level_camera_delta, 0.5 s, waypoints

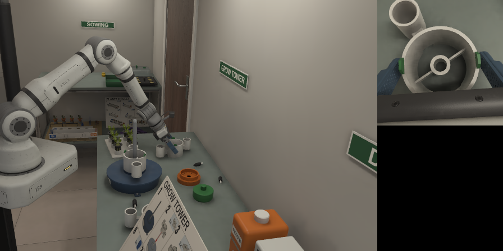R -30 667 1459, 59 80 9, 15 0 -99, 107. Base. Camera 1509, 2 36 93, 100 -6 0

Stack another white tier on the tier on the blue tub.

R500500500500501500471 B499500500
